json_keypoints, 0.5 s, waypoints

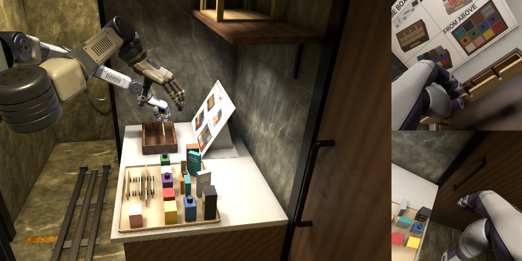R 587 91 447, 0 0 -100, 100 0 0, 96, tips 15 -12 123, 21 106 124, 4 106 125, -13 107 122, -28 104 102. L 476 656 112, 9 2 -100, -97 -23 -9, 0, tips 15 -39 124, 23 -55 126, 6 -55 125, -10 -41 60, -22 -40 54. Base. Camera 743 -685 772, -6 88 -47, 100 8 1
{"right": {"points": [586.9, 90.9, 566.7, 528.9, 90.9, 446.7, 644.9, 90.9, 446.7], "thumb": [14.9, -12.0, 123.1], "index": [21.1, 105.6, 124.2], "middle": [3.9, 106.3, 125.3], "ring": [-12.5, 106.7, 121.6], "little": [-28.1, 104.4, 102.2]}, "left": {"points": [465.6, 653.2, 231.1, 466.1, 653.3, 110.7, 485.9, 658.0, 112.5], "thumb": [15.2, -39.2, 124.4], "index": [23.4, -54.6, 125.6], "middle": [6.2, -54.7, 125.3], "ring": [-9.7, -40.7, 59.6], "little": [-21.5, -40.2, 54.2]}, "base": [0.0, 0.0, 0.000]}

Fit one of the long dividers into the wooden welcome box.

{"right": {"points": [587.0, 90.7, 566.6, 529.1, 90.7, 446.6, 645.1, 90.7, 446.7]}, "left": {"points": [471.9, 651.5, 225.3, 468.3, 654.5, 105.0, 487.9, 659.0, 106.2], "thumb": [16.1, -45.7, 122.5], "index": [22.6, -50.9, 124.4], "middle": [5.9, -52.9, 124.5], "ring": [-9.8, -40.8, 59.3], "little": [-21.2, -40.2, 54.3]}}
